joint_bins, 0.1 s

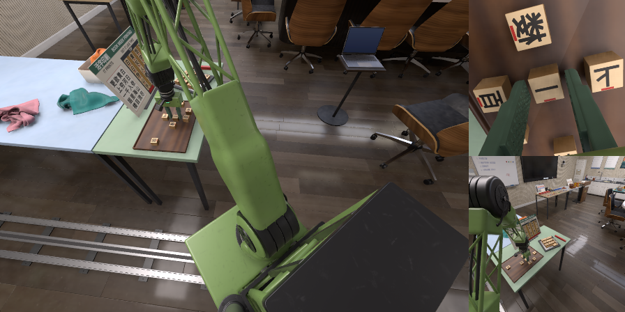R joints 0 36 120 0 24 40, 733 4 21, 0 0 -100, 63 78 0, 37. Torso joints 539. Base. Camera -1 154 669, 47 -33 -82, -57 -82 0

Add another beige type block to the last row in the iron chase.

128 128 128 128 128 128 91 128 128 128 128
